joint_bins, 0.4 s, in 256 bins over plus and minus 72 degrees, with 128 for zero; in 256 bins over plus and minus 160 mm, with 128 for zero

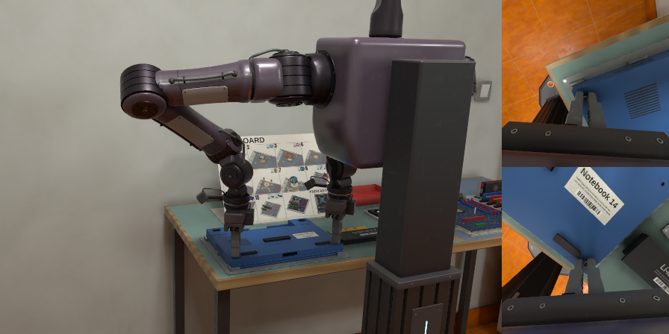R joints 75 12 -115 119 -72 -26 150, 230 -21 46, 0 0 -100, 72 -69 0, 6. L joints 76 79 -121 133 -55 -31 18, 235 277 46, 0 0 -100, 89 -45 0, 7. Torso joints 801. Base. Camera -906 702 570, 90 -36 -24, -37 -93 2

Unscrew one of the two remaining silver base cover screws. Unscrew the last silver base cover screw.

137 123 120 129 136 133 59 0 129 128 126 128 129 128 196 1 128 128 128 128
